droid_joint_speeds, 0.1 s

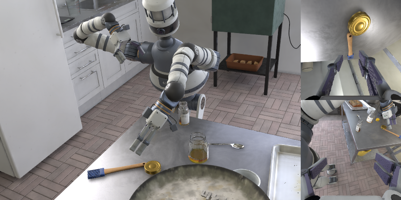R joints 152 64 105 134 133 64 3, 251 -69 189, 23 70 -68, 97 -22 10, 120. L joints 144 0 -23 49 64 -51 -96, 701 218 75, 63 -37 -68, 72 61 34, 44. Torso joints 387. Camera 1453 790 778, -73 -48 -49, -50 86 -9

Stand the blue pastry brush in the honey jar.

[0.00, -0.01, 0.00, 0.00, -0.01, 0.00, 0.00, 0.00, -0.01, 0.00, 0.00, -0.02, 0.00, 0.00, 0.01, 0.63, 0.000]
